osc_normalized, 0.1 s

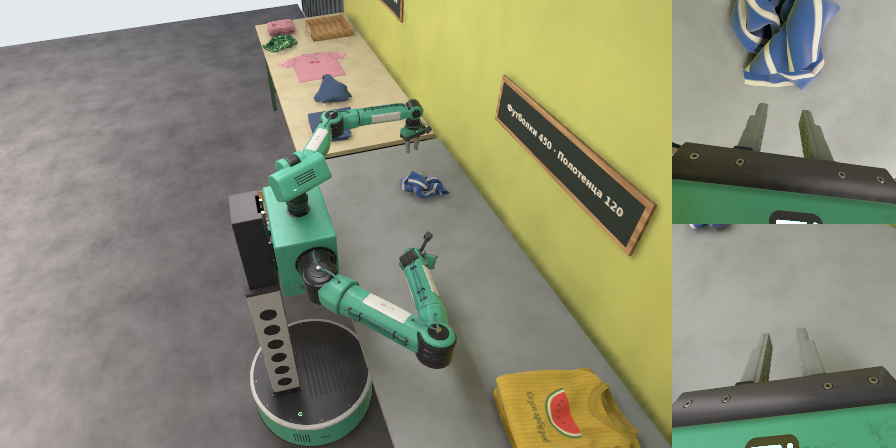R 493 -80 966, 49 58 -65, 77 -64 0, 29. L 670 568 997, 0 0 -100, -96 -29 0, 36. Base. Camera -40 -1236 2297, 13 73 -68, 97 -23 -6

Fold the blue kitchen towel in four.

[0.000, 0.000, 0.000, 0.000, 0.000, 0.000, 0.47, 0.012, 0.021, -0.018, -0.006, -0.010, -0.084, 0.34, 0.000, 0.000, 0.000]
